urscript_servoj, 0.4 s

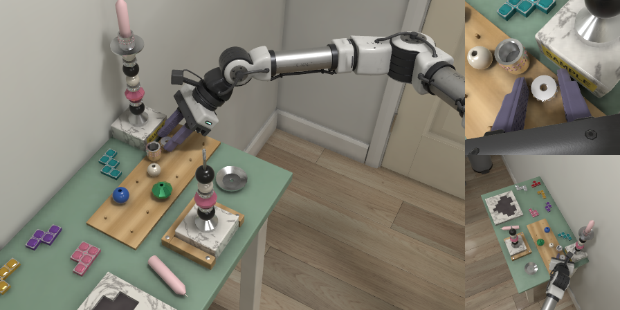R joints 52 79 -89 84 -88 45 -19, 921 24 25, 50 52 -69, 72 -70 0, 34. Torso joints 558. Camera 447 782 977, 26 -61 -75, -92 -40 1
servoj([0.9042, 1.3710, -1.5537, 1.4707, -1.5320, 0.7878, -0.3338])
rq_move(177)
set_torso([0.558])

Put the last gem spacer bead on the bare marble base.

servoj([0.9040, 1.3750, -1.5576, 1.4746, -1.5404, 0.7855, -0.3277])
rq_move(209)
